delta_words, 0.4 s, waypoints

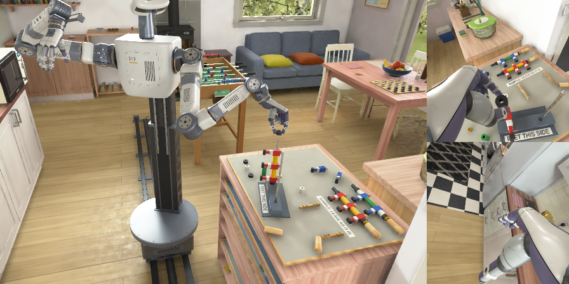R -630 376 1295, 0 100 0, -18 0 -98, 96, tips 15 -12 123, 21 106 124, 4 106 125, -13 107 122, -28 104 102. L 288 610 1184, 4 90 -44, -99 -1 -12, 11, tips 16 -27 124, 16 -62 126, 7 -44 67, -10 -41 60, -22 -40 54. Base. Camera 932, 1 49 87, 100 -2 0

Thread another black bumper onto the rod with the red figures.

R down 1 L right 1 down 23 near 5 tipaway 1 tipright 2 close 11t500495499i501506498m500500500r500500500l501501499 B500500500
